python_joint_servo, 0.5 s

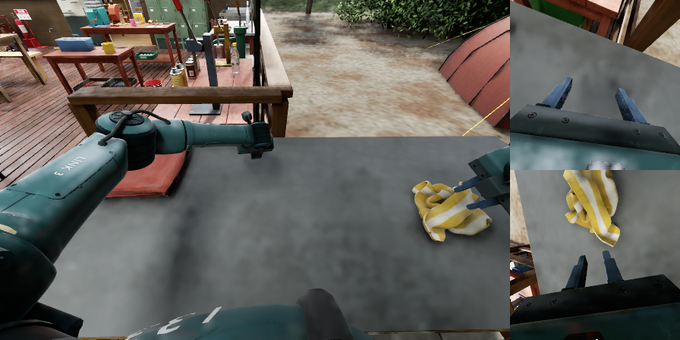R joints 53 62 -43 107 -119 87 95, 518 -351 966, 44 -3 -90, -79 -49 -36, 30. L joints 82 19 -105 62 -135 60 -93, 699 188 859, 64 27 -72, 40 -92 1, 80. Torso joints 377. Base. Head 15 42. Camera 110 22 1312, 72 19 -67, 26 -97 0
right.servo_j([0.922, 1.090, -0.751, 1.871, -2.074, 1.513, 1.658])
right.gripper.move(0.030)
left.servo_j([1.437, 0.335, -1.834, 1.078, -2.352, 1.046, -1.620])
left.gripper.move(0.080)
torso.move(0.377)
base.move(0.000, 0.000, 0.000)
head.move(0.261, 0.733)

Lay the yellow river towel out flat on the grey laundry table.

left.servo_j([1.437, 0.335, -1.834, 1.077, -2.352, 1.045, -1.620])
base.move(0.018, -0.086, 0.050)
